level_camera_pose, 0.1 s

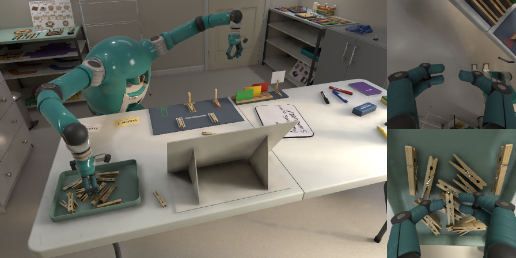R -379 685 644, 0 100 0, 33 0 -94, 24, tips 0 -21 130, 12 20 131, -12 20 131. L 225 535 1512, 1 100 0, -69 0 -72, 24, tips 0 21 129, 12 -20 130, -12 -20 131. Base. Camera 1451, -2 57 82, 100 3 0
R405671411500600500533500406024t500500500i500500500m500500500 L556634628501600500431500428024t500500500i500500500m500500500 B500500500

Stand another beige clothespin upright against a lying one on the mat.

R405673411 L556634628501600500431500428023
